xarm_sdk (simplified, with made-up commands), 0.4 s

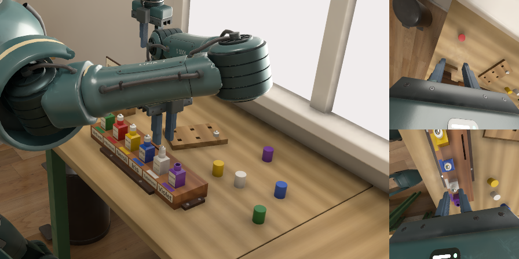R 345 -151 126, 0 0 -100, 100 0 0, 22. L 566 229 167, 0 0 -100, 23 -97 0, 40. Base. Camera -242 -943 699, 57 66 -49, 79 -61 7
right.set_servo_cartesian([344.6, -150.7, 125.7, -179.9, 0.0, 90.1])
right.set_gripper_position(169)
left.set_servo_cartesian([566.1, 228.9, 166.7, -179.9, -0.2, 13.4])
left.set_gripper_position(311)
base.move(0.0, 0.0, 0.0)

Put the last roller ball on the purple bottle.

right.set_servo_cartesian([345.4, -151.0, 128.8, -179.9, 0.0, 90.1])
right.set_gripper_position(240)
left.set_servo_cartesian([566.3, 228.8, 166.3, -179.9, -0.2, 13.4])
base.move(-0.2, 0.0, 0.0)
